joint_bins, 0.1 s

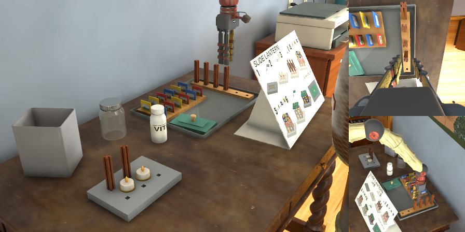R joints 37 43 31 67 0 39 -15, 571 -399 154, -1 1 -100, -37 -93 -1, 35. Torso joints 399. Base. Camera 351 1041 629, 27 -85 -45, -96 -28 -3

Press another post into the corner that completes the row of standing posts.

128 128 128 128 128 128 128 68 128 128 128 128
